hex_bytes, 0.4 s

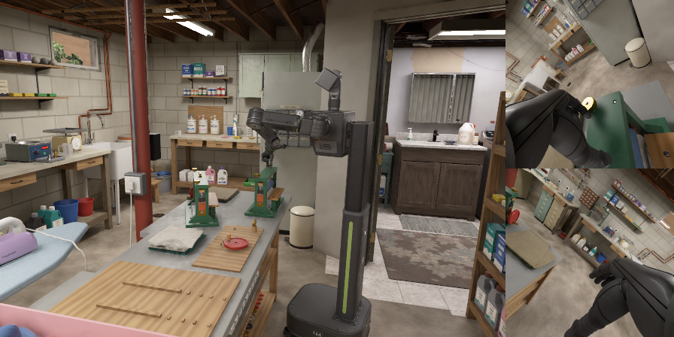R 217 279 2539, -18 98 -5, -97 -17 17, 80, tips 13 -7 104, 17 86 105, 3 85 105, -11 86 102, -23 85 87. L 109 425 2151, 0 100 0, 27 0 -96, 39, tips 12 -2 104, 12 -71 106, 6 -36 62, -8 -33 55, -17 -33 50. Base. Camera 667, 0 20 98, 100 -2 0

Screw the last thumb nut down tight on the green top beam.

7F980B8088008008000008008008008008008008008008008008008008008008007CF7878008008008006D28008008008057DD7FC800800800800800800800800800800800800
